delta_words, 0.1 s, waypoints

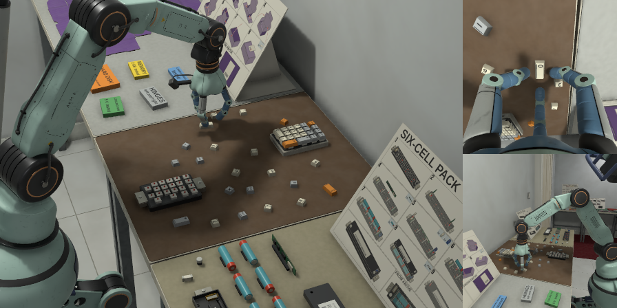R -52 1166 1696, 1 100 -1, 29 0 96, 38, tips 0 -27 147, 23 14 147, -23 14 147. Base. Camera 1199, 0 61 80, 100 -1 0

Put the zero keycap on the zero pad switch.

R down 18 away 1 tipaway 0 close 1t500501500i500499500m500499500 B500500500
